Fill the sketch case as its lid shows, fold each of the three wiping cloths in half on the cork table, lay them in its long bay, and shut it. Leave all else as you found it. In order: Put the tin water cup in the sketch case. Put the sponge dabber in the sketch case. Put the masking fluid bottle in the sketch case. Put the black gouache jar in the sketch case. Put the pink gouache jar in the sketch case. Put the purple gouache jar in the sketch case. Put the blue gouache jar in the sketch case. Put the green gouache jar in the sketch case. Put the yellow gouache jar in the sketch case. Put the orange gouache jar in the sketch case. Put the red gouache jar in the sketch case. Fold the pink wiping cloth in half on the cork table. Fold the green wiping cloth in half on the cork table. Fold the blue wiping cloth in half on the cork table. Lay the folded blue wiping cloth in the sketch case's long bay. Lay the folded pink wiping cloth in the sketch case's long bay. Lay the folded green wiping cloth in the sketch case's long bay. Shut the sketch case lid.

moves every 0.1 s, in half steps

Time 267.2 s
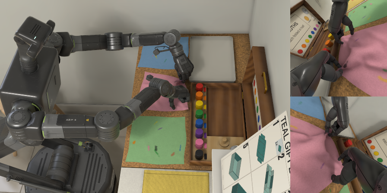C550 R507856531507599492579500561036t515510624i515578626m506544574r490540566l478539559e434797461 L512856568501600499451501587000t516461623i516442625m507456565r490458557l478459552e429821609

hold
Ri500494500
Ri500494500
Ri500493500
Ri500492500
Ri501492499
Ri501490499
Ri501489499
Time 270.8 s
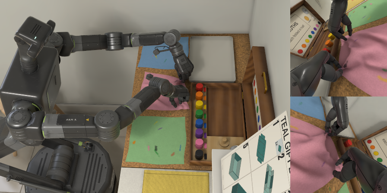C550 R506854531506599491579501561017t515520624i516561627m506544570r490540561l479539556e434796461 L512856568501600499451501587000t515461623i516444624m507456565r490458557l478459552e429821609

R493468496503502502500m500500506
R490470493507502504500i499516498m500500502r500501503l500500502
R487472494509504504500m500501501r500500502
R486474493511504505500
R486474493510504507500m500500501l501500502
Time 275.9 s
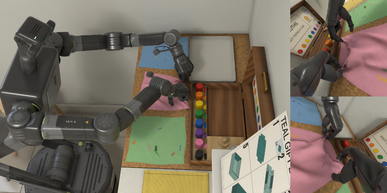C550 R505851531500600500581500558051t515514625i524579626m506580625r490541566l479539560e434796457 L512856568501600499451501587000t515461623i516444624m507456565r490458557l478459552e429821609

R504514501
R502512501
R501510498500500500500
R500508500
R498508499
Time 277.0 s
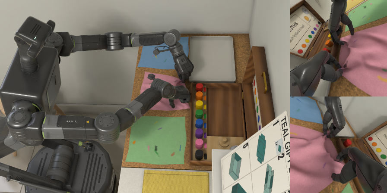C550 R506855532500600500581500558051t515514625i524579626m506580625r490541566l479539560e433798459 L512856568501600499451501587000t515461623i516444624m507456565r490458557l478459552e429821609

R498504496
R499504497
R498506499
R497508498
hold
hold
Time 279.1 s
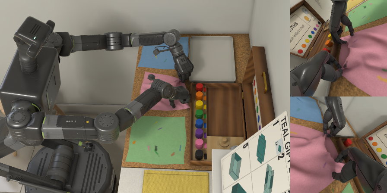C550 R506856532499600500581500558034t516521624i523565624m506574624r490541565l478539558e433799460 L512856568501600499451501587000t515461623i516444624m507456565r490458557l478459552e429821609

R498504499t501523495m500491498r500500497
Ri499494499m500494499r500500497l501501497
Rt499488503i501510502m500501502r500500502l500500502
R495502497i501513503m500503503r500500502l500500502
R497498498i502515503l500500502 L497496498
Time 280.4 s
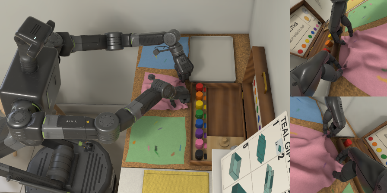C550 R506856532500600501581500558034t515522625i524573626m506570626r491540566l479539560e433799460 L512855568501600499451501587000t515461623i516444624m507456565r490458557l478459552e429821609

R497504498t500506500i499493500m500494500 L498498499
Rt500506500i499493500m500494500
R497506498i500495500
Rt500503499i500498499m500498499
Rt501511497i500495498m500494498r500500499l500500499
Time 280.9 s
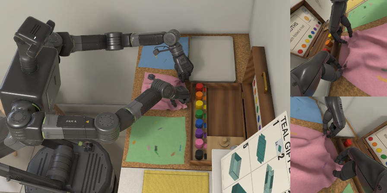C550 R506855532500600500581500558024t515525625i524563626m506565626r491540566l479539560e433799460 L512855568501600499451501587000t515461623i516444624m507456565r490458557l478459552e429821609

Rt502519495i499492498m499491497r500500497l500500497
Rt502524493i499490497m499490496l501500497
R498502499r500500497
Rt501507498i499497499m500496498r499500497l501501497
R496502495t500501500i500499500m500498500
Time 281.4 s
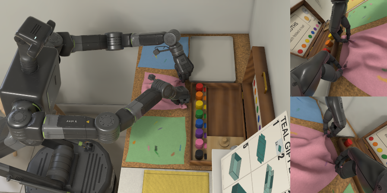C550 R506856532500600500581500558000t516542621i523556623m506557623r490540562l479539556e433799460 L512855568501600499451501587000t515461623i516444624m507456565r490458557l478459552e429821609

Rt500498501i500500501m500499501r500500497
R498504496t499496502m500500501r500501497l500500498
Rt499496502i500500501l500500498
Rt499496502i500501501m500501501l500501498
Rt499497501r500501500l500501500
Rr500500502l500500502
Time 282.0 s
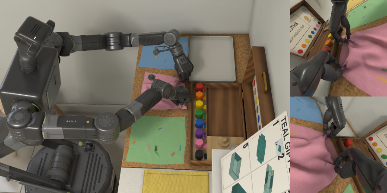C550 R506856532500600501581499558003t516539623i523556624m506557624r490541559l479541553e433799460 L512855568501600499451501587000t515461623i516444624m507456565r490458557l478459552e429821609

Rt500496501r500500503l500499503
Rt500500501i501500500m500499500
R498504496t500504499i500498500m500497500r499500500l501500500
Rt500506498i500497499m500497499r500501498l501501498
Rt500507498i499496499m500496499
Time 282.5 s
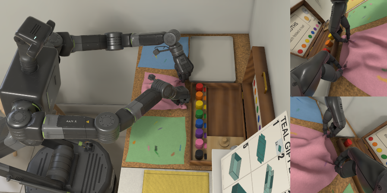C550 R507856532500600501581500558000t516541622i523555624m506555624r490542560l479541554e433799460 L512856568501600499451501587000t515461623i516444624m507456565r490458557l478459552e429821609

R495502497r500501497l500501498
Rl500500498
Rr500501497l500500498
Rt500505498i500496499m500496499r500501498l500501498
hold
hold
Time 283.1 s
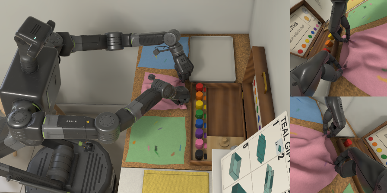C550 R506856532500600501581499558000t516541623i523554625m506555624r490543556l478542551e433799460 L512855568501600499451501587000t515461623i516444624m507456565r490458557l478459552e429821609

R495504497t500506498i499496499
hold
R495502497500500500500 L498494499
R495498497 L497490501499500497500
R495492497499500497500m500496499 L497484501
R493484496498500496500i499495499 L494480501501500496500
R492476497499500494500 L493474503499500494500
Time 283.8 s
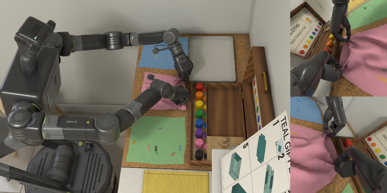C550 R506854532502600500581498558000t516540623i523553625m506554625r490543556l478542551e433798459 L512853569503600499451502587000t515461623i516444624m507456565r490458557l478459552e428821610

R491470496500500493500t500508497 L490470505500500493500
R489468498500500493500i500496498m500496498 L487470506498500492500
R488468497500500493500 L485468505501500491500
R484470499500500493500 L482468505500500493500
R479470499500500493500m499496498 L481468507500500493500
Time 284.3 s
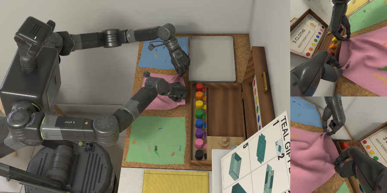C550 R504848532508600500581494558000t516541623i524553625m507553625r490543556l478542551e434794454 L509846570509600499451506587000t515461623i516444624m507456565r490458557l478459552e425821615

R479470499498500492500t500508498 L477470506498500492500
R477472499498500492500 L475472505498500492500
R477474499501500491500 L472476506498500492500
R475474498501500491500 L471476507498500492500
R472478499500500493500 L470478506500500493500
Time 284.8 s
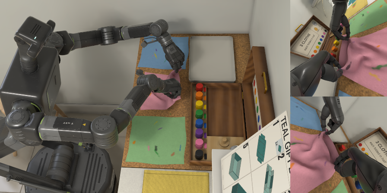C550 R499842532515599499580488558000t517542623i524554625m506553624r490543556l478542551e433790449 L504840572516599497451510587000t515461623i516444624m507456565r490458557l478459552e420822621

R471478497498500492500 L468480508500500493500
R469482499498500492500i499495498 L467482507500500493500
R468484498498500492500 L466486509498500492500
R467486500500500493500 L465488506498500492500
R464488500500500493500 L465490506500500493500
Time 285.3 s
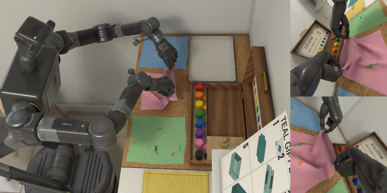C550 R492838532522598499580483558000t516543623i524553625m506551623r490543556l478542551e432788445 L496837574523597497452514587000t515461623i516444624m507456565r490458557l478459552e413823628

R466490501500500493500 L465492503500500493500
R466494501498500492500 L463494502500500493500
R466496501498498492500 L463496502500500493500
R468498501500498493500i498495499 L467498502500500493500
R472500499500500493500 L471500500500500493500
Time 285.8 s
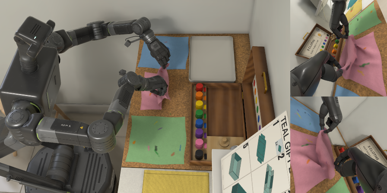C550 R485837533528596498578478559000t515543623i524553625m506551623r490543556l478542551e432787442 L489836575529596497453517586000t515461623i516444624m507456565r490458557l478459552e405823634

R477502499m500498500 L477500499499502494500
R484500499499500497500t501506498i499495498 L484500499
R493498500
Ri499495498
Rt501507498m500498499
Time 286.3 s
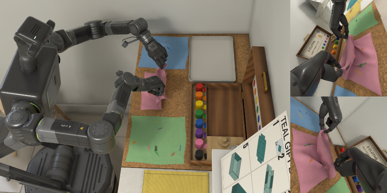C550 R483838533530596498578477559000t515543623i524552625m506550624r490543556l478542551e432788442 L487837575530595496454518587000t515461623i516444624m507456565r490458557l478459552e402823636

hold
hold
Ri499494498m500497499
hold
hold
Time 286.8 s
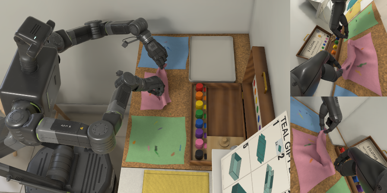C550 R483838533529596498578477559000t516544623i524551625m506550624r490543556l478542551e432788442 L487837575530595496454518587000t515461623i516444624m507456565r490458557l478459552e402823636

Rt501507497
hold
hold
hold
R499498497t500503499i499498499m500499499r499501499l500500499 L503498499502500501500
R502498497501500503500t500492502i500507502m501509502r500499501l500499501 L508500498501498503500
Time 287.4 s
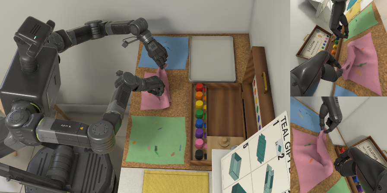C550 R483838533529596498578477559000t515543623i524551625m506550624r490543556l478542550e432788442 L487837575530595496454518587000t515461623i516444624m507456565r490458557l478459552e402823636

R505498496499500504500t499475502i501522502m501525502r500497504l501499503 L518500498501498506500
R509496497501502506500t500466502i501532501m501529502r500497510l501498508 L524502496502498508500
R510496495500502507500t500471500i500524500m500527500l500498505 L531502496502500511500
R513494494502500508500i499517498l500499502 L534504496502500511500
R513494494501500510500i499507499l500500502 L537504495502500511500
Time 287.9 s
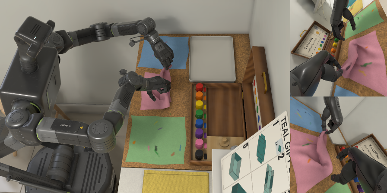C550 R485837532524597498579482558061t515509625i524584626m507585626r490540566l478539557e432787442 L494838575522597498452513587000t515461623i516444624m507456565r490458557l478459552e409823631

R513496494501500510500 L537504495502498511500
R512496496501500510500 L537506495501498513500
R512496496501500510500 L535510497503500514500
R512494496501500510500 L534514496503500514500
R512496493501502510500l501499501 L532518495502500511500
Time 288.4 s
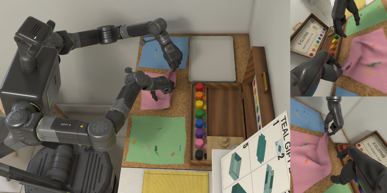C550 R489837531515599498581489558064t515507624i524586626m507586626r490540566l478540559e432786444 L502842574511599499450506587000t515461623i516444624m507456565r490458557l478459552e419821623

R512496493503502509500 L529520495501500510500
R512496493503500509500 L528522494501500510500
R513496494501500510500 L528522494502500511500
R513496494501500510500 L528522494502500511500
R512496496501500510500 L525524495502500508500
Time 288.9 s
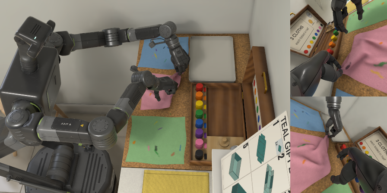C550 R492837530507600500582495557064t515507624i524586626m507586626r490540566l479539560e432786445 L509848573502600500450501587000t515461623i516444624m507456565r490458557l478459552e426819614

R510496495502500508500 L519526496
R509496497500500507500 L513524494
R508498495500502507500 L508520495
R505498496 L505516496500498500500
R503498495 L504512498
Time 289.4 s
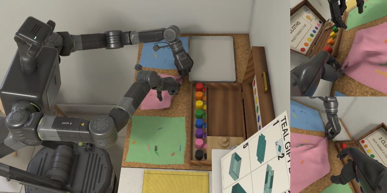C550 R494837530501600500582499557064t515507624i524586626m507586626r490540566l479539560e433786447 L512853573500600500450500586000t515461623i516444624m507456565r490458557l478459552e428820610

R502496497500500500500 L502506497500500500500
L499500497
hold
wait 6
Lt500499500i500501499
L496498502t500510502i499491501m500501503r500501502l501502502
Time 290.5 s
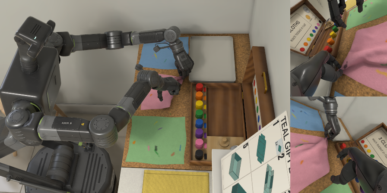C550 R494837529501600500582499557064t515507624i524586626m507586626r490540566l479539560e433786448 L513854572500600500450500587000t515461623i516444624m507456565r490458557l478459552e429820610

L495498504t500521502i499480502m499501504r500502507l500501503
L493498503t500523501i499478501m499501508r500501505l501502506
L493498503l500501505
L493498503m500500505r500500502
L496498502t500503500r500500502l500500502
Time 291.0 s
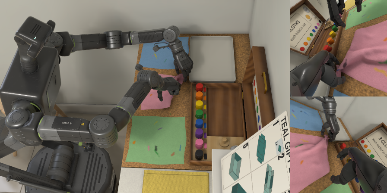C550 R494837529501600500582500557064t515507624i524586626m507586626r490540566l479539560e433786448 L512854574500600500450500587031t515485624i515421625m506457574r490460564l478461559e428820611

Li500499500r500500502
Lr500500502
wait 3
L497492498
L497486498
L496478499500498500500
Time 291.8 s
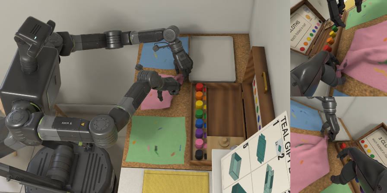C550 R494837529501600500582500557064t515507624i524586626m507586626r490540566l479539560e433786447 L512854574500600500450500587032t515486625i515421625m506457574r490460566l478461560e428820611

L496472499500496500500
L490472501500490500500
L486476500500486500500
L480480501500480500500
L478478500500476500500
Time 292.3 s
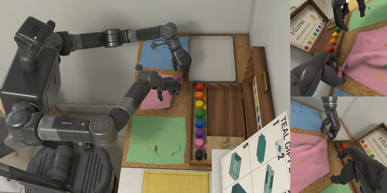C550 R494837529501600500582500557064t515507624i524586626m507586626r490540566l479539560e433786447 L510848574500600500443500582032t515486625i515421625m506457574r490460566l478461560e426820614

L475474502500472500500e478500531
L473472501500470500500e476498532
L470470502500468500500
L468472501500468500500
L471472500500468500500
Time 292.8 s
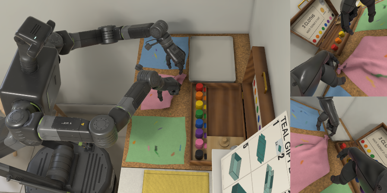C550 R494837529501600500582500557064t515507624i524586626m507586626r490540566l479539560e433786447 L503843575500600500424500565032t515486625i515421625m506457574r490460566l478461560e420820622

L473474501500470500500
L477478502499474502500
L480480501500478500500
L483482501500482500500
L484484499502484501500
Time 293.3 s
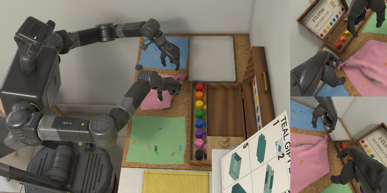C550 R494837529501600500582500557064t515507624i524586626m507586626r490540566l479539560e433786448 L499838575501600500412501548032t515486625i515421625m506457574r490460566l478461560e417820626

L488488500502488501500
L491490499500492500500
hold
hold
hold
hold
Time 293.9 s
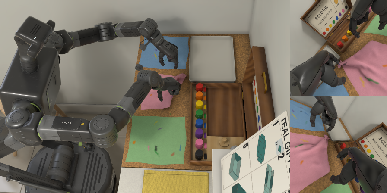C550 R494837529501600500582500557064t515507624i524586626m507586626r490540566l479539560e433786448 L497836576500600500409500542032t515486625i515421625m506457574r490460566l478461560e416820626

Lt500503500i501496501m500500504
Lt500511501i503488502m499495522
Lt500520500i505479500m499473543
Lt500522498i506480498m500448545
Lt500516497i506486497m501447528
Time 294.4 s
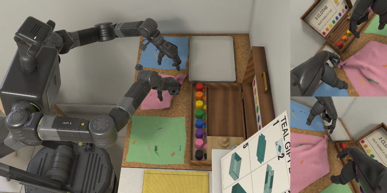C550 R494837529501600500582500557064t515507624i524586626m507586626r490540566l479539560e433786448 L497836576500600500410500543081t515507624i521399625m505422623r490460566l478461560e416820626

Lm501461509
Lt500504499m501481500
hold
hold
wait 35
Rt500506500i500495500m500494500 L497498498t500488502i500510501m500506500
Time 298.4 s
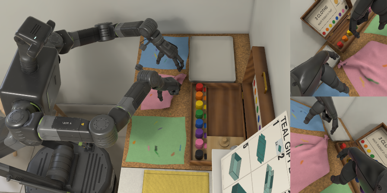C550 R494837529501600500582500557064t515507624i524586626m507586626r490540566l479539560e433786448 L497836576500600500410500543096t515512623i524395624m506394625r490460566l478461560e416820626

R496500499500502500500t500511500i500490500m500488500 L497500498t500483502i500516501m500512500
R496502499500504500500t500511500i500489500 L497502498t500483501i500515501m500513500
R496502499500504500500t500503500i500499500m499498499 L496504499t500488500i500513500m500512500
R496502499502504501500t500508499i499497499m499497499r500500498l500501498 L494506498t500495500i500506500m500512500
R494504501502506501500t500502500i500498500m500499500r501500500l500501500 L494506498500498500500t500495500i500505500m500505500
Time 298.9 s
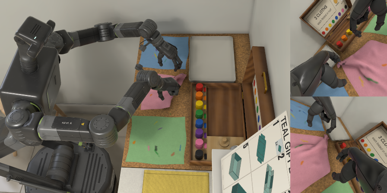C550 R494837530500600500584500555042t515519624i524577625m506576625r490540565l479539559e433787448 L496838576500600500410500543064t515493624i524415625m506413625r490460566l478461560e416820627

R493506500500508500500i500496500m500497500r501500500 L493508496t500497500m500505500
R493506500500508500500i500499500m500499500r500500501l500500501 L492508497t500496500m500499500
R493504500500508500500i500499500 L492510497t500492500i500504500m500503500r500500497l500500498
R493504503500508500500 L494510498t500499500i500501500m500501500r500501500l501500500
R493506503500508500500m500501500 L492510497500498500500t500502500i500499500m500502500r500500501
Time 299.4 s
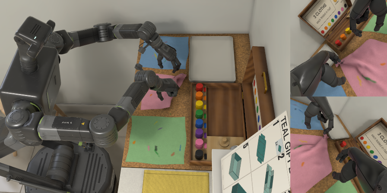C550 R493839530500600500587500549040t515519624i524574625m506574625r490540566l478540559e433787448 L495841575500600500409500542055t515486624i524419625m506415625r490460565l479461559e414821627

R494506501500508500500 L492510497t500504500i500498500m500501500
R493506500500508500500 L492510497
R493506500500508500500 L495512497
R492506502500508500500 L495512497
R493506500500508500500 L497510498
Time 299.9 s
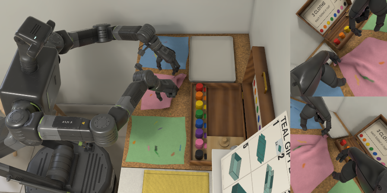C550 R492841531500600500590500543040t515519624i524574625m506575625r490540566l478540559e433787449 L494844575500600500409500541058t515490624i524417625m506416625r490460566l479461560e413823628

R493506500500508500500 L497510498
R493506500500508500500 L497510498
R493506503500508500500 L497512498
R494508501500508500500 L498512499
R496514499500506500500 L498512499
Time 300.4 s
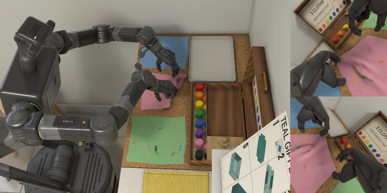C550 R491844531500600500593500537040t515519624i524574625m506575625r490540566l478540559e433788450 L494847575500600500409500541058t515490624i524417625m506416625r490460566l479461560e412824628

R496518499500504500500 L498510499
R496520499 L498510499
R498520499 L498510499
R498520499 L498512499
R498520499 L497512498
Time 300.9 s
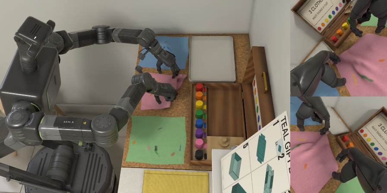C550 R490849532500600500593500536040t515519624i524574625m506575625r490540566l478540559e433790451 L494851575500600500409500541058t515490624i524417625m506416625r490460566l479461560e411825628

R497518498 L497510498
R497516498 L498508499
R498514499 L498506499
R498512499 L498506499
hold
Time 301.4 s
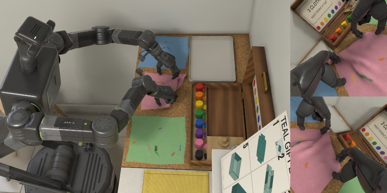C550 R490853532500600500593500536040t515519624i524574625m506575625r490540566l478540559e433793451 L494853575500600500409500541058t515490624i524417625m506416625r490460566l479461560e410826628

hold
hold
hold
hold
R498500499 L498500499
R498504499 L498504499
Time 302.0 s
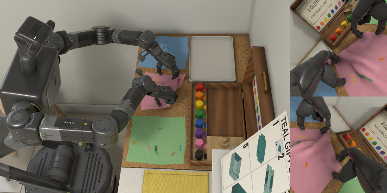C550 R490853532500600500593500536040t515519624i524574625m506575625r490540566l478540559e433793451 L494853575500600500409500541058t515490624i524417625m506416625r490460566l479461560e410826628

R498506499 L498506499
R498506499 L498506499
R497506498 L498504499
R497506498 L497504498
R497504498 L497504498
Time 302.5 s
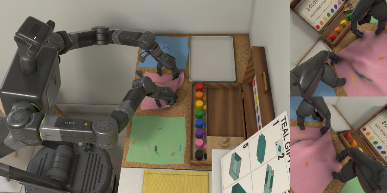C550 R490855532500600500593500536040t515519624i524574625m506575625r490540566l478540559e433794451 L494855575500600500409500541058t515490624i524417625m506416625r490460566l479461560e409827628

R498504499 L498506499
R498506499 L498506499
L498508499502500501500
R498506499
Ri500501500
